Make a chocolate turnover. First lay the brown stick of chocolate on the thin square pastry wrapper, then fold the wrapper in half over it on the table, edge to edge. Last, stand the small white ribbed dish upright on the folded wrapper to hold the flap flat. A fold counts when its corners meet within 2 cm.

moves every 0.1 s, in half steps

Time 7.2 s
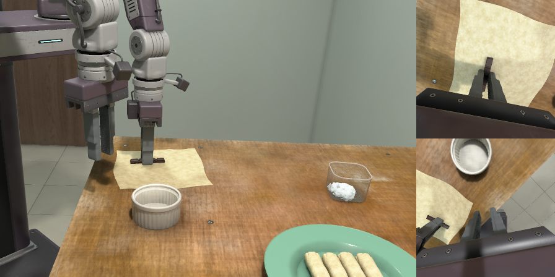C522 R455589443502600503448503415022e405484460 L472610484500600500524500403012e450486506

hold
hold
L498498500
L498496500
L498486500
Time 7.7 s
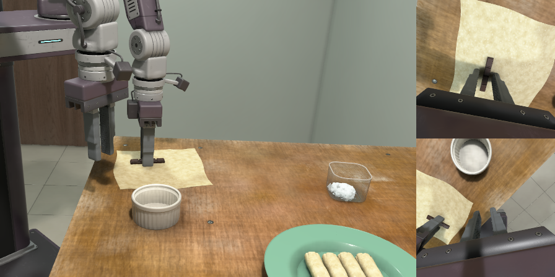C522 R455589443502600503448503415022e405484460 L471610484500600500524500403030e450486506

L500472500
L508454497498492502500
L519446492494480505497
L536458482489466509500
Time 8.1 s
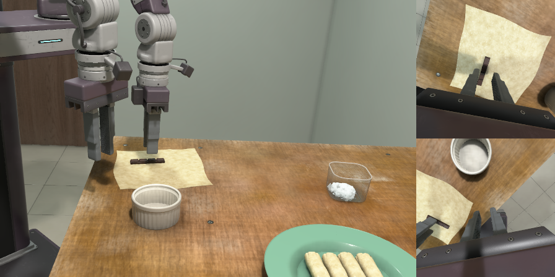C522 R455589443502600503448503415022e405484460 L475601482498600497534498406030e450481509

L552476476485456514500
L554492476484452516500
R500500502 L548498477484450516500
R503504506 L542502479484450516500
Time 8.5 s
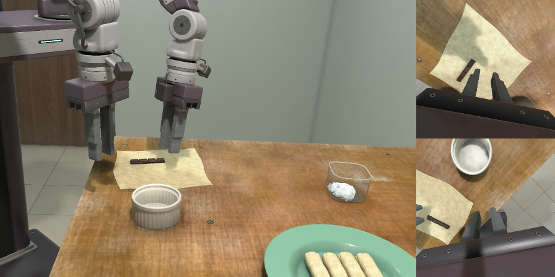C522 R455590443502600503448503415022e405484460 L486599477489598483565494424027e457485514

R507512511 L538500480484450516500
R514522519 L540500480483448514500
R521532524 L542500479485448514497
R525536525 L546500479486450516500
